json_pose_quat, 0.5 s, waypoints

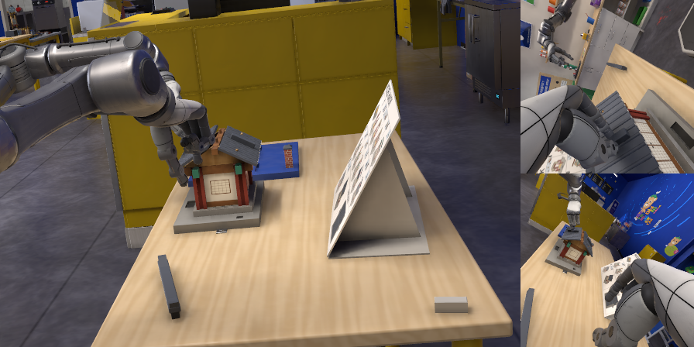R 592 -73 238, 12 25 -96, 40 87 27, 28, tips 14 20 134, 16 82 135, 7 47 81, -11 44 71. L 555 470 159, 53 -10 -84, 7 100 -7, 0, tips 16 -37 134, 18 -59 135, 7 -48 68, -11 -47 60. Base. Camera 702 -1209 536, 0 96 -27, 99 -3 -11
{"right": {"position": [0.592, -0.073, 0.238], "rotation": [0.030, 0.211, 0.968, 0.135], "gripper": 0.028, "thumb": [0.014, 0.020, 0.134], "index": [0.016, 0.082, 0.135], "middle": [0.007, 0.047, 0.081], "ring": [-0.011, 0.044, 0.071]}, "left": {"position": [0.555, 0.470, 0.159], "rotation": [0.277, 0.026, 0.959, -0.042], "gripper": 0.000, "thumb": [0.016, -0.037, 0.134], "index": [0.018, -0.059, 0.135], "middle": [0.007, -0.048, 0.068], "ring": [-0.011, -0.047, 0.060]}, "base": [0.000, 0.000, 0.000]}

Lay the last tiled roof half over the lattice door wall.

{"right": {"position": [0.592, -0.073, 0.239], "thumb": [0.013, 0.020, 0.133]}, "left": {"position": [0.559, 0.469, 0.153], "rotation": [0.278, 0.027, 0.959, -0.043], "thumb": [0.017, -0.060, 0.125], "index": [0.022, -0.036, 0.125], "ring": [-0.011, -0.046, 0.060]}}
